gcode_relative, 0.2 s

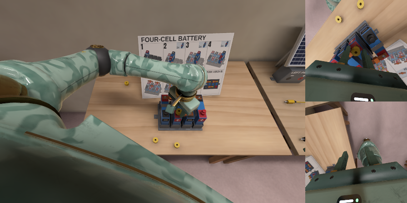R 394 -343 228, 1 0 -100, -83 -56 -1, 52. L 382 76 145, 0 0 -100, 39 92 0, 34. Base. Camera 98 35 646, 45 27 -85, 52 -86 0

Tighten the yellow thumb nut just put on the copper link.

T2 G91 G1 X-0.3 Y-0.2 Z-0.3 A0.0 B0.0 C23.4 S34.2
